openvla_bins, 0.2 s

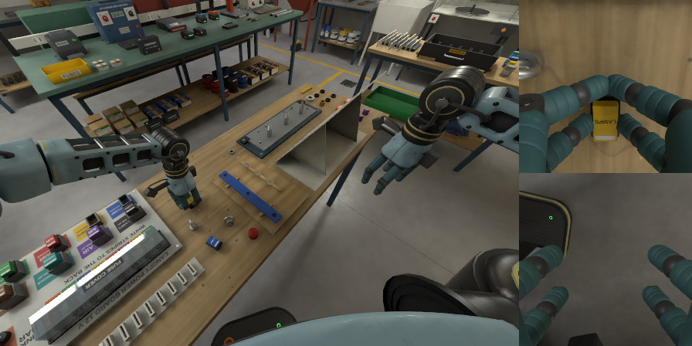R 305 13 484, 0 64 77, 87 -38 32, 62, tips 19 -39 131, 19 39 131, -19 39 131, -19 -39 131. L -229 91 612, -9 71 70, -73 -53 44, 0, tips 19 7 127, 19 -4 126, -19 -16 130, -19 16 130. Base. Head -16 50. Camera 1449, 0 -64 -77

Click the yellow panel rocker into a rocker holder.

128 128 128 128 128 128 143 128 128 128 128 128 128 128 128 128 128 128 128 127 114 111 128 129 129 0 128 135 132 128 118 133 128 118 134 128 138 134 128 128 128 128 128
